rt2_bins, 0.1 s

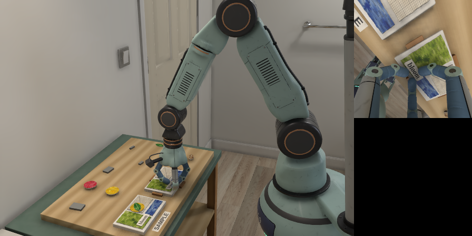R 316 -112 39, 2 0 -100, 2 -100 0, 19, tips 0 -18 132, 18 10 133, -13 5 131. Base. Camera 390 850 683, -9 -92 -39, -99 11 -3

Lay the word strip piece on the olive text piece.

0 128 128 128 128 129 128 247 128 128 128 128 128 128 128 128 128 128 128 128
